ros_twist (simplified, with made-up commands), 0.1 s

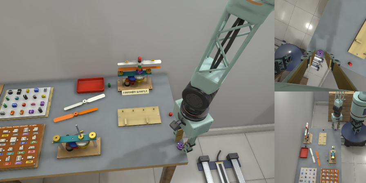R 204 -557 37, 0 0 -100, -22 -97 0, 48. Base. Camera 600 -331 879, -37 -51 -78, -81 58 1

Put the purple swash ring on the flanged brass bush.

twist: {linear: {x: 0.004, y: -0.001, z: -0.024}, angular: {x: 0.00, y: 0.00, z: 0.00}}
gripper: {position: 0.048}
cmd_vel: {linear: {x: 0.000, y: 0.000}, angular: {z: 0.00}}
